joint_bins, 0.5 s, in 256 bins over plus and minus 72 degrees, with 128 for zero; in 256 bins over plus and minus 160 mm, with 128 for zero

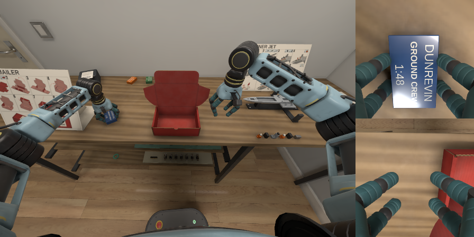R joints 85 49 -70 101 89 -105 -36, 483 -214 984, 1 2 -100, 6 100 2, 35, tips 18 -26 131, 19 26 131, -19 26 131, -19 -26 131. L joints 72 42 -72 61 67 -81 134, 625 355 840, 18 9 -98, 44 -90 0, 48, tips 19 31 130, 19 -33 131, -19 -33 131, -19 32 131. Torso joints 642. Base. Head -4 48. Camera 133 -5 1340, 66 -4 -75, -7 -100 0

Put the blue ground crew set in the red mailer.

128 128 128 128 128 128 128 81 128 128 128 128 128 128 128 128 128 128 128 128 137 131 133 136 130 113 130 76 128 128 128 128 128 128 128 128 128 128 128 128 128 128 128 128 128 128
